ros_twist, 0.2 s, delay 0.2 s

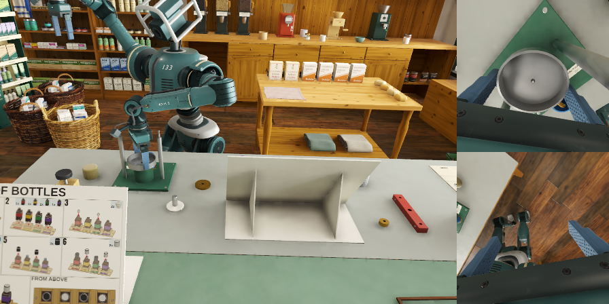R 373 -303 464, 0 0 -100, 0 -100 0, 110. L 414 252 96, 0 0 -100, -32 -95 0, 103. Base. Camera 975 1160 688, -67 -58 -47, -67 75 3

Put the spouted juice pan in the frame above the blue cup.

right_twist: {linear: {x: 0.000, y: 0.000, z: 0.000}, angular: {x: 0.00, y: 0.00, z: 0.00}}
right_gripper: {position: 0.110}
left_twist: {linear: {x: 0.003, y: -0.001, z: 0.000}, angular: {x: 0.00, y: 0.00, z: 0.00}}
left_gripper: {position: 0.110}
cmd_vel: {linear: {x: 0.000, y: 0.000}, angular: {z: 0.00}}
